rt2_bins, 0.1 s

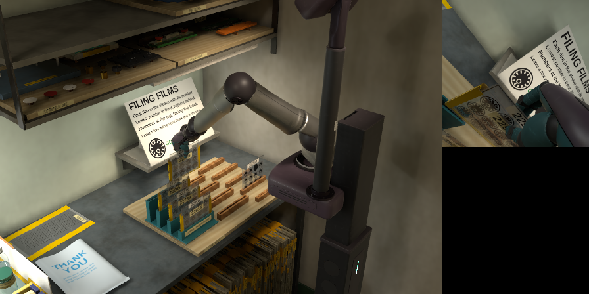R 587 123 267, 8 -32 -94, 100 3 8, 1, tips 15 39 124, 23 55 125, 6 54 126, -10 41 57, -21 40 52. Camera -699 1371 1275, 58 -66 -48, -75 -66 0

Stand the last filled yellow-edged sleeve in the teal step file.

0 132 146 125 128 128 128 255 128 128 128 128 128 128 128 128 128 128 129 127 128 129 127
